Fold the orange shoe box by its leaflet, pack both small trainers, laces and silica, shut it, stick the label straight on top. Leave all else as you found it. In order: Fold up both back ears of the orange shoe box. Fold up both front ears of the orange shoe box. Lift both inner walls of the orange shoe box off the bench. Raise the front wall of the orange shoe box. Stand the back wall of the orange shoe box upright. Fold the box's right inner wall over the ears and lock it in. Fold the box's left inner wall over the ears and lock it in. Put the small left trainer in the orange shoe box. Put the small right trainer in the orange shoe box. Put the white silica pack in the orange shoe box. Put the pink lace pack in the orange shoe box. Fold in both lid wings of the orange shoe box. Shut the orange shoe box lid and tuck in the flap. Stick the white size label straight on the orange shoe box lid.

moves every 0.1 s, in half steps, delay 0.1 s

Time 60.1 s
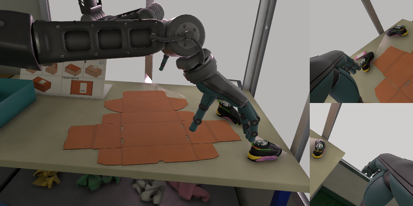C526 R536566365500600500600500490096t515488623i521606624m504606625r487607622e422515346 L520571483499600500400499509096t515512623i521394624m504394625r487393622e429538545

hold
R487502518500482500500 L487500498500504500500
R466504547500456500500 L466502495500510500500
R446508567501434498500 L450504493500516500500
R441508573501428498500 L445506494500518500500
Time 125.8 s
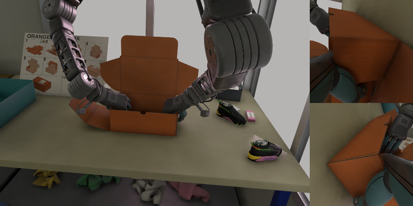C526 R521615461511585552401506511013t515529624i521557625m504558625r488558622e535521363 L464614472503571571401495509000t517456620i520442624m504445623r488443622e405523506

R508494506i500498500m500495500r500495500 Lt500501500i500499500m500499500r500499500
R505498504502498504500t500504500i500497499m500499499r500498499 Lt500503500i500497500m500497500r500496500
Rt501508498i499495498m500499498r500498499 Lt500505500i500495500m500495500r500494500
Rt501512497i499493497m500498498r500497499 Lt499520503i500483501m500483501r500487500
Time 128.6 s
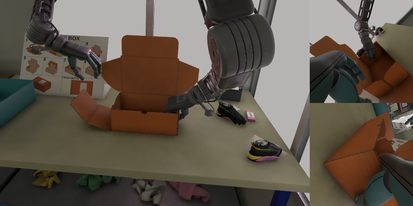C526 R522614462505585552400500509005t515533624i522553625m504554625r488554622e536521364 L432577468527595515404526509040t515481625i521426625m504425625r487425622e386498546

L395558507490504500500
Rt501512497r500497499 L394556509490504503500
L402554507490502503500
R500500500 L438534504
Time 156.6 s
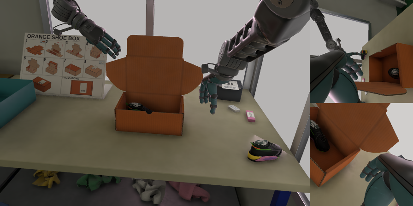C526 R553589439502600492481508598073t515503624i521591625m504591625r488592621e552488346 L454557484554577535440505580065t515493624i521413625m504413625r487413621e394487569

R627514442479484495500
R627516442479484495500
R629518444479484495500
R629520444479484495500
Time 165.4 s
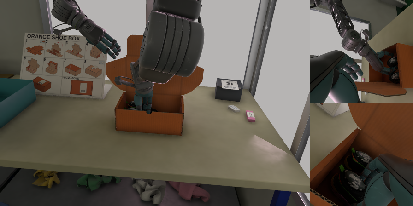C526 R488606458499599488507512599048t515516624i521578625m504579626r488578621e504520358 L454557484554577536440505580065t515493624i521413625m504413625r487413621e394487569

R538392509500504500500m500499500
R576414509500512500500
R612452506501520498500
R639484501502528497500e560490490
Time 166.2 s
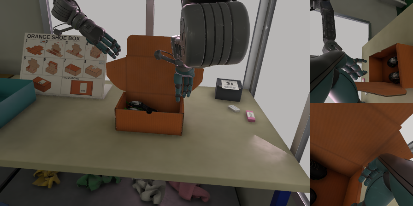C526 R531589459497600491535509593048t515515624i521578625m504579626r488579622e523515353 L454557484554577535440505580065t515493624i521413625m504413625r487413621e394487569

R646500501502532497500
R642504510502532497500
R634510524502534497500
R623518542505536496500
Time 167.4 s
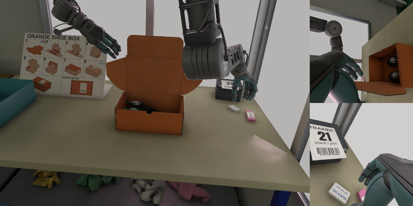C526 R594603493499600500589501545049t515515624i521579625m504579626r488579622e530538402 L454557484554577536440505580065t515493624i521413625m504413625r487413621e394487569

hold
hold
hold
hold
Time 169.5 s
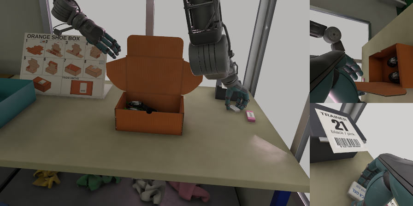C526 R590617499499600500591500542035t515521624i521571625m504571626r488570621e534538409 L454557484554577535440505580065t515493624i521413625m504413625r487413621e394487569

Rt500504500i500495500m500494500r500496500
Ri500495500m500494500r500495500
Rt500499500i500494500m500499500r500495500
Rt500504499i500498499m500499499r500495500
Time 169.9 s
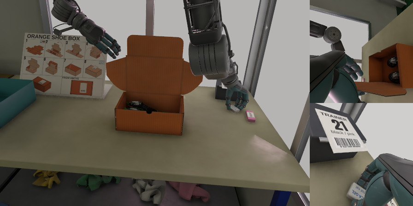C526 R590617499499600500591500542029t515522624i521566626m504566626r488565622e534538409 L454557484554577536440505580065t515493624i521413625m504413625r487413621e394487569

Rt500510498i500497499m500499499r500499500
Rt501515497i500496498m500497498r500499500
Rt500513498
Ri500493498m501496499r500498499
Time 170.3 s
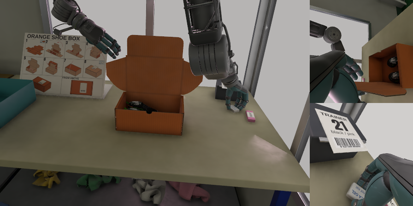C526 R590617499499600500591500542027t516524624i521566625m504565625r487564622e534538409 L454557484554577536440505580065t515493624i521413625m504413625r487413621e394487569

hold
hold
Rm500496499
hold
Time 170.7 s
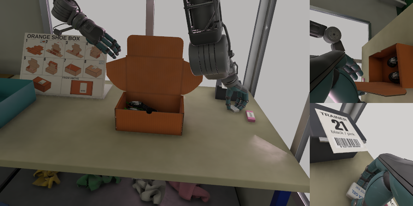C526 R591617499499600500591501542027t516524625i521566625m504565625r487564622e534538409 L454557484554577535440505580065t515493624i521413625m504413625r487413621e394487569

hold
hold
R502500501
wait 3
R500466497500498500500
R496432492500492500500
R485426466498470499500
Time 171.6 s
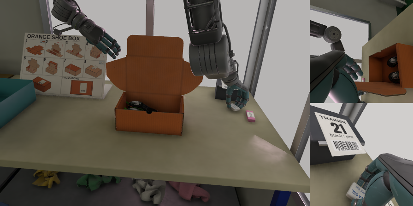C526 R590610499500600500590500544027t516524625i521566625m504565625r487564622e535537406 L454557484554577535440505580065t515493624i521413625m504413625r487413621e394487569

R472444440496446502500
R460460416495428504500e563446368
R455466409495418504500t499512497i500494499e580422368
R453470406495412504500
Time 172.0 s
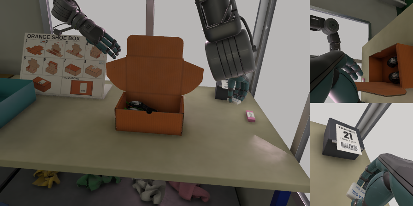C526 R583601484500600497562503579027t516524624i521566625m504565625r487564622e545528382 L454557484554577535440505580065t515493624i521413625m504413625r487413621e394487569

R451470404496410505500
R448470409496412505500
R441472419495414504500
R427476434493412502500
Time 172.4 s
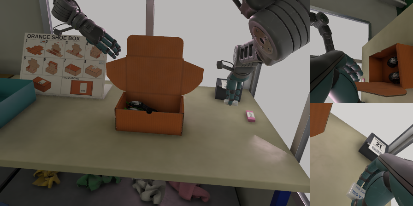C526 R572595467502600493505506600027t516524624i521566626m504565625r487564622e560507365 L454557484554577535440505580065t515493624i521413625m504413625r487413621e394487569

R416480445494412501500
R401484459494412501500
R389486472496412499500
R378490487496412499500
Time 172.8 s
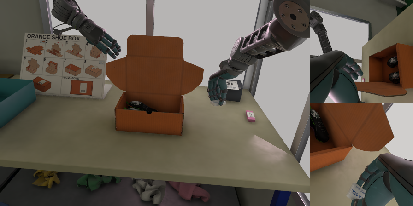C526 R553591458507599492447511584027t516524624i521566626m504565625r487564622e564500363 L454557484554577535440505580065t515493624i521413625m504413625r487413621e394487569

R372492492496412499500
R370492494495412496500
R374494492495414496500
R390508491497424498500
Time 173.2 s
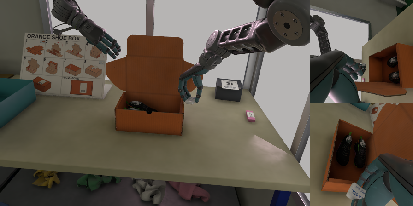C526 R527589457514599496409514538027t516524624i521566626m504565625r487564622e565508371 L454557484554577536440505580065t515493624i521413625m504413625r487413621e394487569

R411528486497440498500
R442558477498462499500
R470580473497482500500
R491586476
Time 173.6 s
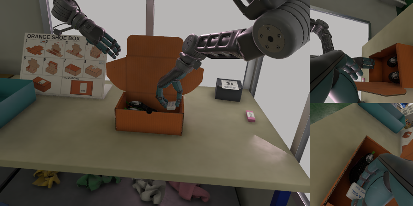C526 R514600453516599498402516509027t516524624i521566626m504565625r487564622e563515379 L454557484554577536440505580065t515493624i521413625m504413625r487413621e394487569

R497580483500498500500
R499568492
R501554496t498509498i500495499m500497499r501499500
R500532500t499503500i500498500m500499500r500499500
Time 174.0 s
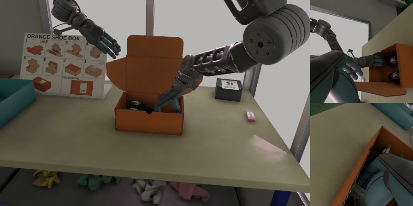C526 R514614451516599498402516508027t516524624i521566626m504565625r487564622e559519381 L454557484554577536440505580065t515493624i521413625m504413625r487413621e394487569

Rt500499500i500501500m500501500r500501500
Rt501497500i500504500m500504500r500503500
Rt500496500i500506500m500506500r500505500
Rt500494500i500508500m500511500r500510500
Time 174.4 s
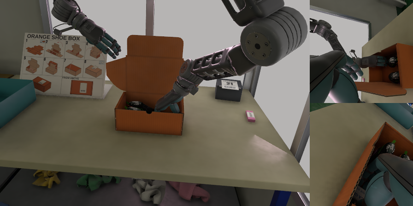C526 R514615451516599499402516508033t516520625i521569626m504567625r488567622e559519381 L454557484554577536440505580065t515493624i521413625m504413625r487413621e394487569

Rt499498500m500511500
Rt500501500m500509500
Rm500504500
Rt500501500m500500501
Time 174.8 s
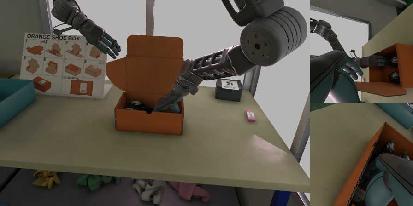C526 R514615451516599499402516508042t515519625i521575626m504577626r487575622e559519381 L454557484554577536440505580065t515493624i521413625m504413625r487413621e394487569

hold
Rm500498500
Ri500499500
hold
R500478500m500499500
R500436503
R503400510500502500500
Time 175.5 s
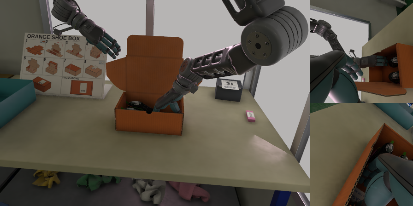C526 R514610451516599499402516508041t515519625i521574626m504575625r487575622e560518380 L454557484554577535440505580065t515493624i521413625m504413625r487413621e394487569

R504384518500506500500
R522400521500520500500t500499500i500501500m500501500r500501500
R554432518502542501500
R586466511503564502500i500502500r500501500
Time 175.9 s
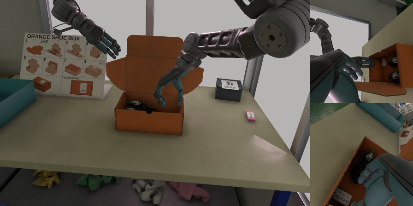C526 R518591455515599497404515522042t515518625i521575626m504576625r487576622e564511374 L454557484554577535440505580065t515493624i521413625m504413625r487413621e394487569

R606488508503578502500
R613498509503584502500t500499500m500501500r500501500
R616500508503586502500
R617500507503586502500t500499500i500501500m500501500r500501500
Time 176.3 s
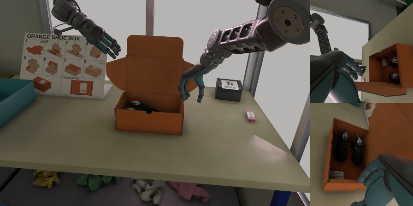C526 R540589456510599492431513571044t515517625i521576626m504576625r487577622e564502363 L454557484554577535440505580065t515493624i521413625m504413625r487413621e394487569

R617500507503584502500t500499500m500501500r500501500
R616500508504584501500t500499500r500501500
R610500509504584501500
R603504512504584501500
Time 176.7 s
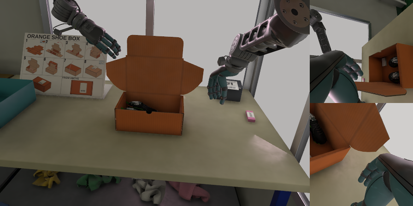C526 R563589457503600491482510598046t515517625i521577626m504577625r487578622e562498358 L454557484554577535440505580065t515493624i521413625m504413625r487413621e394487569

R594508515503586500500
R583512519504586498500
R571516525505586496500
R561522528504584495500
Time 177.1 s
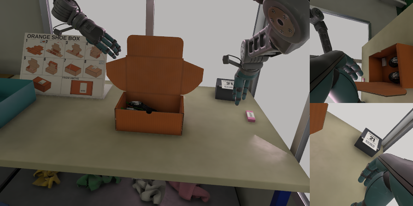C526 R581591460497600494540507591046t515516625i521577626m504577625r487578622e556505359 L454557484554577536440505580065t515493624i521413625m504413625r487413621e394487569

R551524532502586494500
R547526534502586494500e440590560
R544528535502586494500
R544528535502586494500
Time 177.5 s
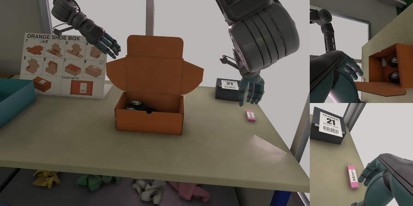C526 R592596466497600497585504553046t515516625i521577626m504577625r487578622e545522370 L454557484554577536440505580065t515493624i521413625m504413625r487413621e394487569

R543528537501586496500
R541526538501586496500
R543526537502586494500e472546626
R533520529501568496500
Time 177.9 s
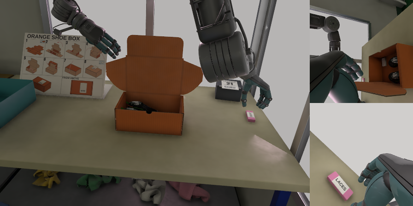C526 R601601473498600500600502496046t515516625i521577626m504577625r487578622e536535393 L454557484554577536440505580065t515493624i521413625m504413625r487413621e394487569

R517510517500536497500
hold
hold
hold
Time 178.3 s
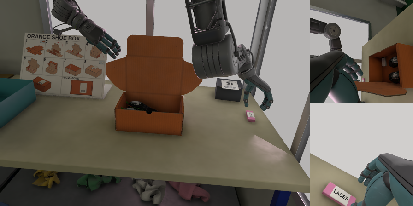C526 R603603475500600500598501480046t515516625i521577626m504577625r487578622e536536400 L454557484554577536440505580065t515493624i521413625m504413625r487413621e394487569

hold
hold
R502532524498502499500
R506562546498504499500
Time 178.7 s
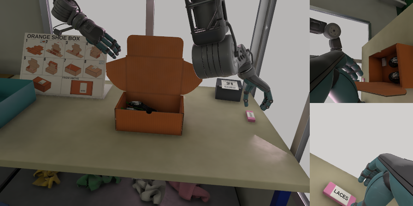C526 R603605476500600500598500480046t515516625i521577626m504577625r487578622e536537402 L454557483554577535440505580065t515493624i521413625m504413625r487413621e394487569

R504572545
R502558521
R500536500
R500514500
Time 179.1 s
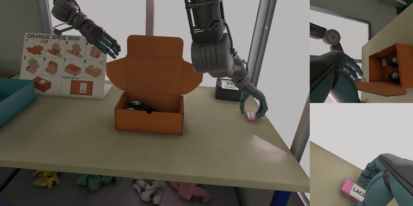C526 R603617482500600499598500478046t515516625i521577626m504577625r487578622e536537412 L454557484554577535440505580065t515493624i521413625m504413625r487413621e394487569

hold
Rt500506500i500494500m500495500r500495500
hold
Rt500505500i500493500m500495500r500495500
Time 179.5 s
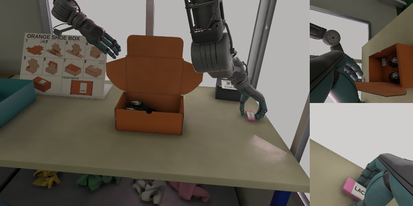C526 R604617482500600500598500478038t515521625i521572626m504574625r487574622e536537412 L454557484554577535440505580065t515493624i521413625m504413625r487413621e394487569

Rt500505500i500493500m500495500r500495500
Rt500504500i500493500m500495500r500495500
Rt500505500i500493500m500495500r500494500
Rt500500499i500498500m500495500r500494500
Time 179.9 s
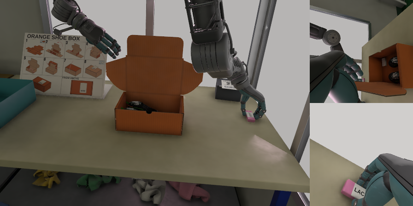C526 R604617482500600500598500478027t515524625i521566626m504568626r487568622e536537412 L454557484554577536440505580065t515493624i521413625m504413625r487413621e394487569

Ri500499499m500495500r500494500
Rm500494500r500500499
Rt499502500i500497500m500499500r500499499
Rt500508499i500495499m500500499r500499500
Rt500512498i500493498m500499498r500499500
